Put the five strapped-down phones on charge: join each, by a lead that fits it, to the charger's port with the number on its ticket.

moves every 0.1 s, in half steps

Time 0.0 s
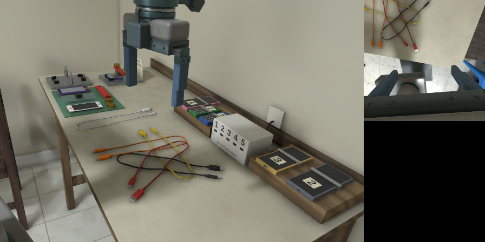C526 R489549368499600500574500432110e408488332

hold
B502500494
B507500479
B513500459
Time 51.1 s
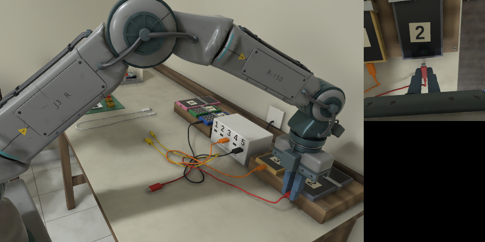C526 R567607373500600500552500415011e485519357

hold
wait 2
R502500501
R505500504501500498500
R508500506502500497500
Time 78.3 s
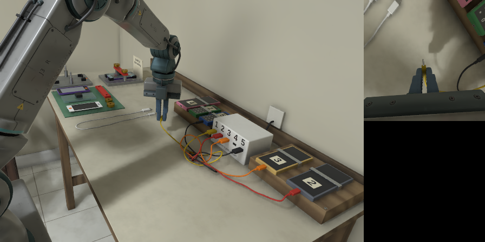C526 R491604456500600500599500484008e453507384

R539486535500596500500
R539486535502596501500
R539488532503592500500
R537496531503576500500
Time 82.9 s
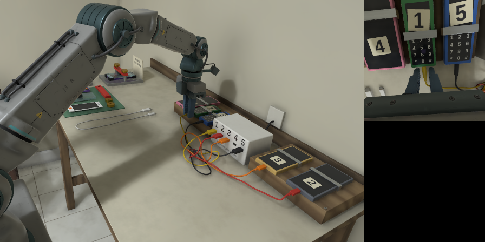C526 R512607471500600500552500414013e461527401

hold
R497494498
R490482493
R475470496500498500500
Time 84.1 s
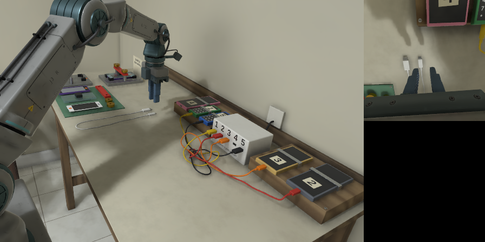C526 R480602488501600500557500418022e446524407

R484502511
hold
hold
hold
R501510498
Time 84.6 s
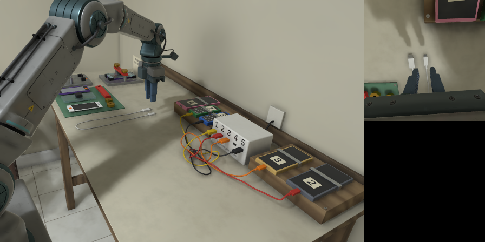C526 R478602489500600501557500418022e445525408

R501522498
R502542497497500500500
R502554497497500500497
R501556498
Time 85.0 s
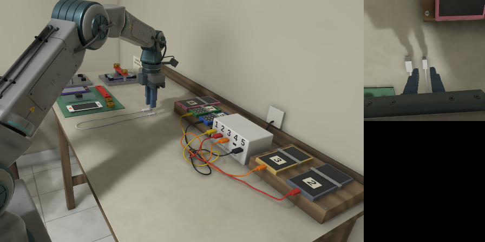C526 R478608489500600500557500418022e446527410

R500546500
R498532499
R500520497
R500508500
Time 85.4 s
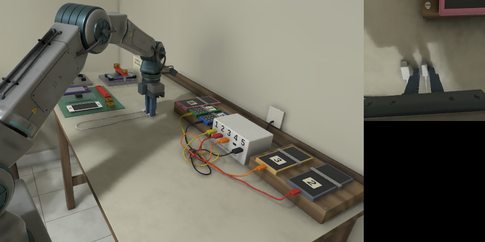C526 R478617488500600499557499418019e447529411

hold
hold
hold
R501498498502500501481
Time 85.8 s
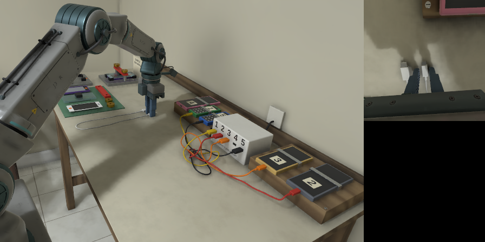C526 R478617488500600500557500418017e447529411

hold
R501500498500500500500
hold
hold
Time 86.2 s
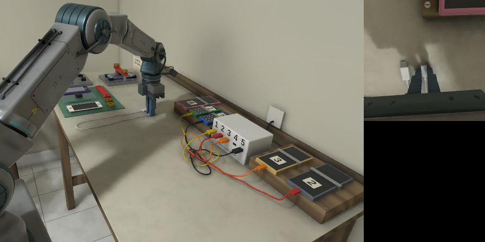C526 R478617488500600500557500418011e447529411

hold
R500490500
R503478500
R508460496
R517448490500502500500
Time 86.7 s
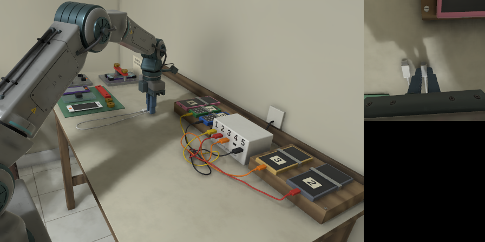C526 R479613488500600500557500418011e447528410

R537442481500504500500
R559446472500506500500
R573466473500508500500
R572486481500506500500
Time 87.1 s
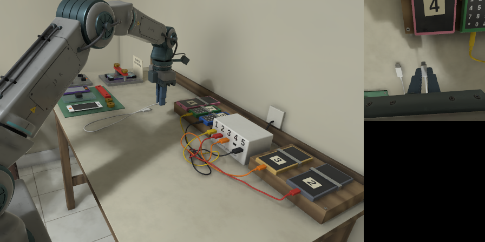C526 R489603484500600500554500416011e451525406

R557508498500504500500
R543522510
R525522514
R514516511
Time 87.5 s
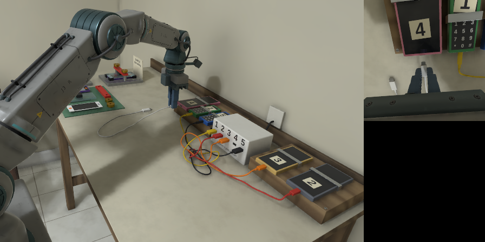C526 R499606484500600500552500415011e456531408

R506506505
hold
hold
hold
R502500501501500498500
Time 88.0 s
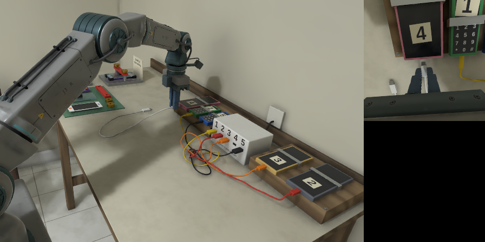C526 R499607485500600500552500415011e456533409

R506500499
R506500499
R506500499501502498500
R506500502
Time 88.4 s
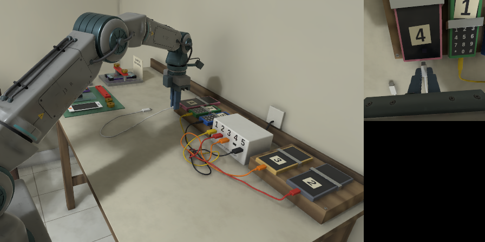C526 R500607485501600501552500415011e457533409

R508498503
R511500506
R511500506
R514500508
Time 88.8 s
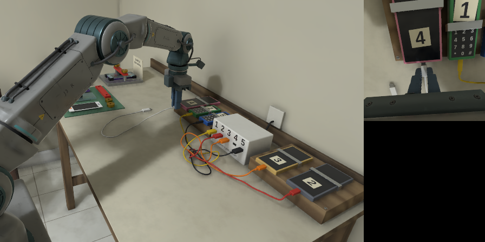C526 R501607486501600501552500414011e457534410

R517500510
R520500513
R522500514
R502502501500500500500 B500500500
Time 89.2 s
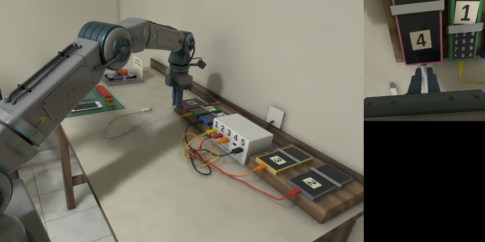C526 R502607486500600499552500414011e459538411

R498502499502500497500
hold
hold
hold
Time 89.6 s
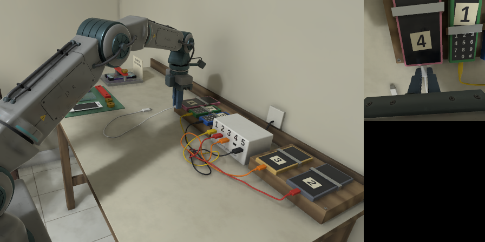C526 R502607486501600501552500415011e458536410

hold
R500500497501500498500
hold
hold
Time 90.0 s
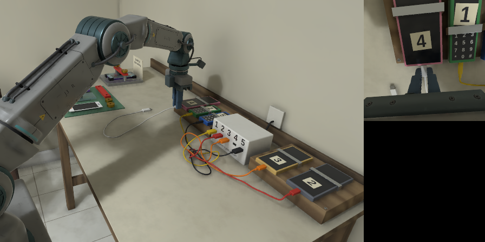C526 R502607486502600502552500415011e457535410

hold
R500500500500500500500
hold
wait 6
R500500500500500500510
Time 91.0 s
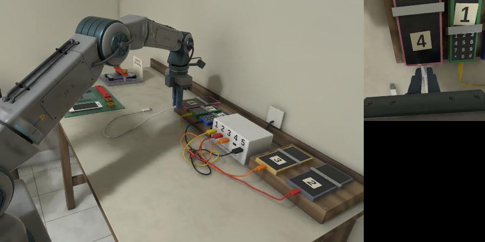C526 R502607486502600502552500415012e457535410

R500500500500500500505
hold
hold
R498496499
R494488495
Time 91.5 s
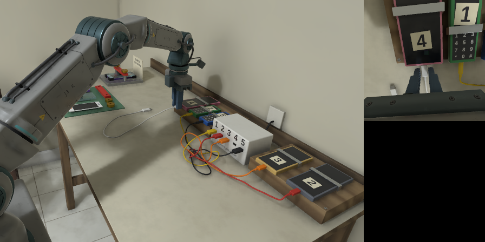C526 R502607487502600502552500415016e457535410

R484478491499500502500
R468468493
R450468503499498502500
R427476520500496500500
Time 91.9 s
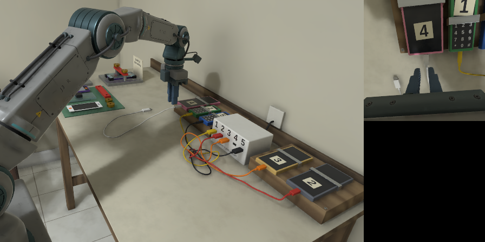C526 R496601486501600501552500415016e454530408

R412494536499494502505
R404506548497494500500
R408512548497494500505
R429510537499494502500
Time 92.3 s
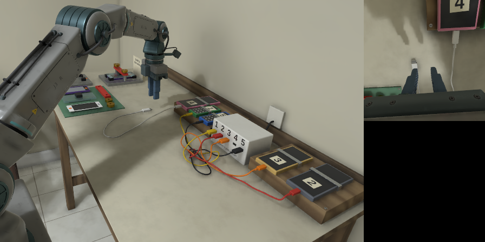C526 R478601494501600500556499417026e446531412

R455506523
R482504511
hold
hold
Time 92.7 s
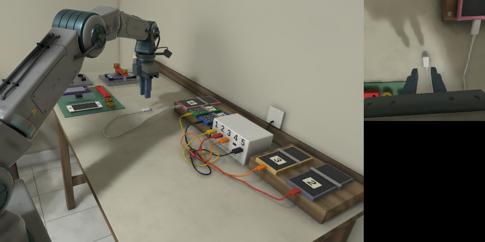C526 R472602498500600500557499418026e443533415

hold
hold
R501508498
R501522498
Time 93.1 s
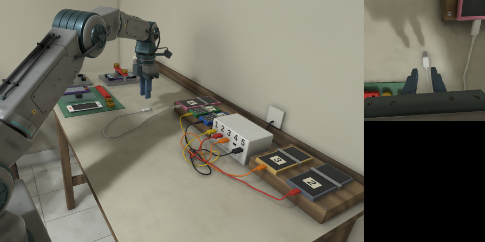C526 R472603497500600500557500418026e443532414

R502540497
R502554497500500500497
R504556495
R502548497
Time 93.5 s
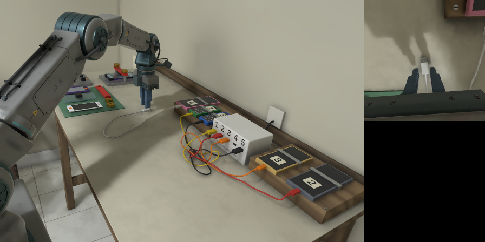C526 R473614497500600500557499418023e444534415

R501532498
R500518500
hold
R500502500
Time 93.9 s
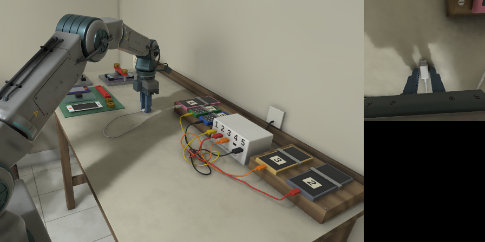C526 R473617496500600500557500418023e444535416

hold
R500500500500500500477
hold
hold
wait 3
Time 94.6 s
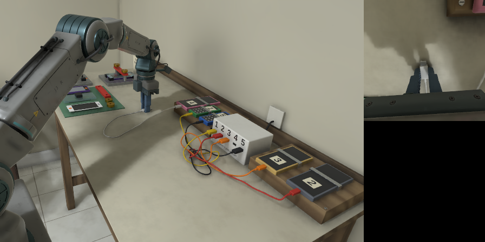C526 R473617497500600500557499418015e444535416

R500488500
R501472498
R501450498
R504434495
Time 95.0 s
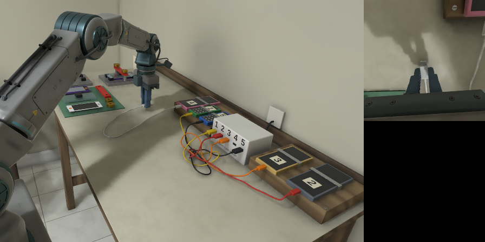C526 R473610497500600500557500418015e444534415

R513434480500502500500
R529446459
R550468430
R569484409500502500500
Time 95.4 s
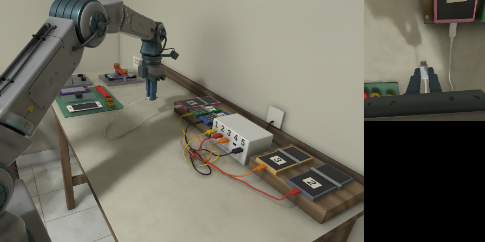C526 R480601487500600500556500417015e445525408

R578496394
R581498390500502500500
R581500390
R580498390498502499500
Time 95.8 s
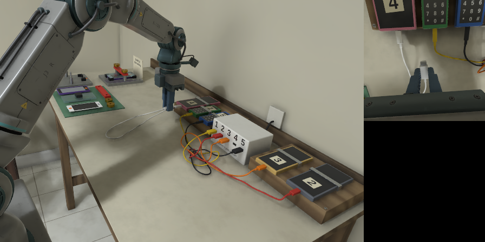C526 R496601465500600500555500417015e451514395

R582498389498504499500
R580498390
R580498390
R580498390500502500500
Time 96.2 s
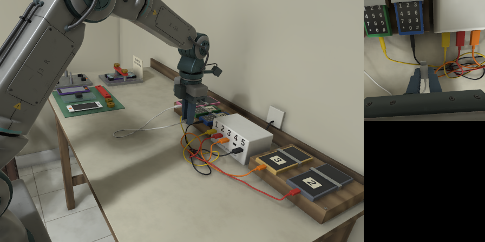C526 R510600445501600500554500416015e455508383

R580500390
R581500393500502500500
R576504407
R569510429498502499500
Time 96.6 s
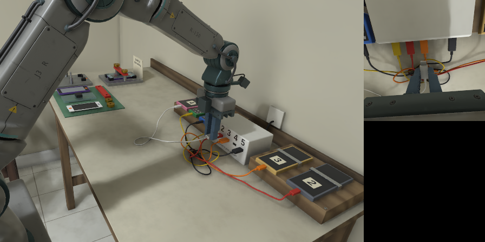C526 R528601422500600501553500415015e461507374

R558522463498502499500
R548530493
R533526510
R520518510
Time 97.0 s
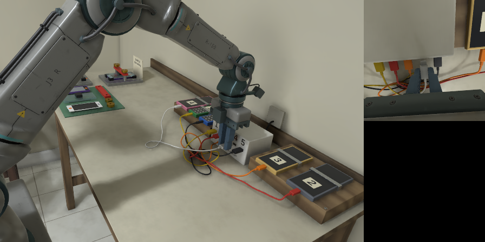C526 R536605420501600500552500415015e468511375

R508508506
hold
hold
hold
R502500501
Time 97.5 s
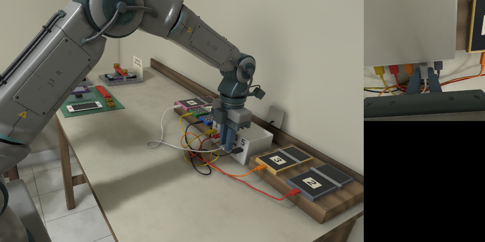C526 R537606421501600500552499415015e469512376

R505500504
R506502505501500498500
R505502504
R505502504
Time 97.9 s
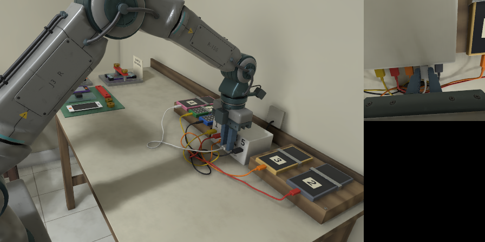C526 R538607421502600501552500415015e469513376

R508500506
R510500507
R511498506
R512500507
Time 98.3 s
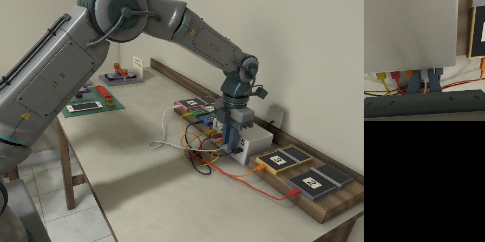C526 R540607422501600500552500415015e470514377

R516500509
R517500510
R519500512502500497500
R520500513
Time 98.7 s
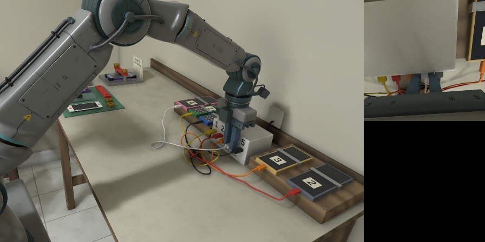C526 R541607423500600500552500415015e472516378

R520500513
R502502501500500500500
R503502502504500495500
hold
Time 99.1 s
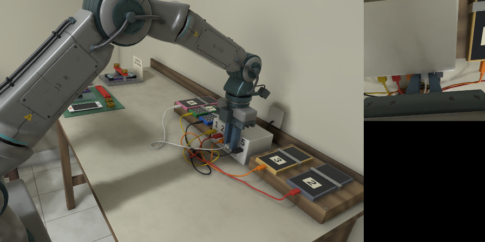C526 R541607423500600500552500415015e472516378

hold
hold
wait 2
R502500501502500497500
R498500499
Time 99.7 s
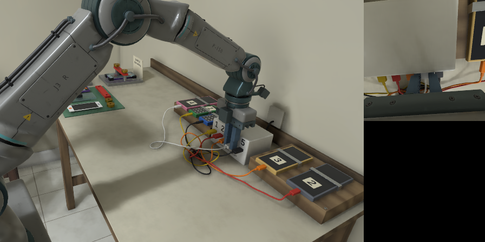C526 R541607423501600500552500415015e471515378

hold
hold
R498500499500500500510
R498500499500500500505
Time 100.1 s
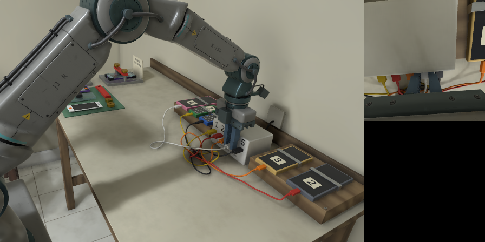C526 R541607423502600501552500415017e471515377

hold
R498500499
R498498499
R494488495
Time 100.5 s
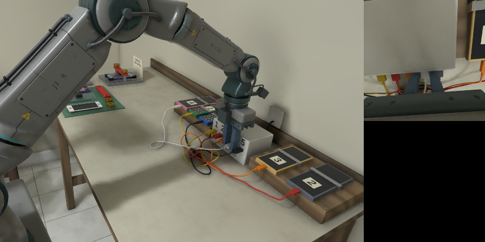C526 R541607423502600501552500415020e471515377

R486474492
R470450483
R455430473499500502512
R441416463
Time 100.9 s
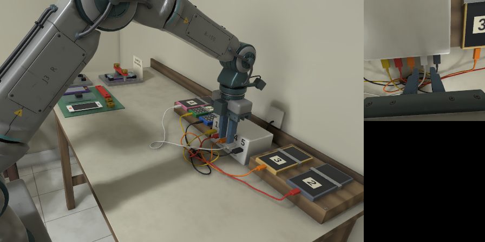C526 R535598420502600501552500415032e465508373

R431412458499500502533
R430412457
R431416458499500502540
R448436466499500502540
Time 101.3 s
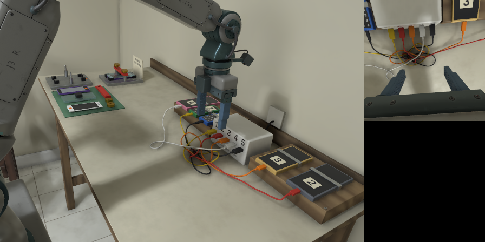C526 R522580411501600501552500415095e450497363

R465458476498500503515
R483480490
hold
R500498500500500500500
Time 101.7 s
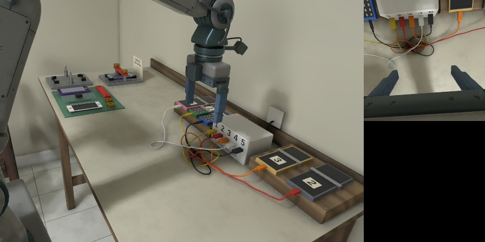C526 R517574408500600500552500415110e445495360

hold
hold
hold
hold
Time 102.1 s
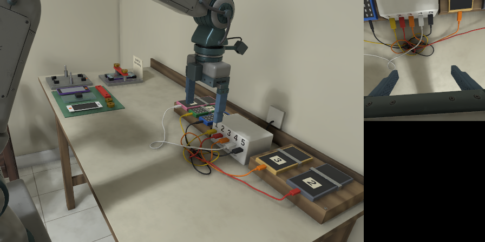C526 R517574408500600500552500415110e446495360

hold
hold
hold
hold
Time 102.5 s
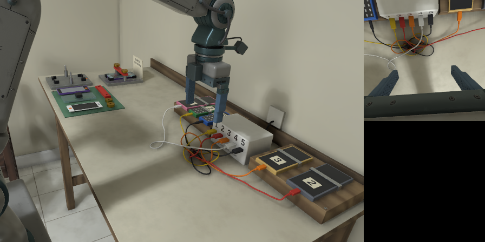C526 R517574408500600500552500415110e446495360

done
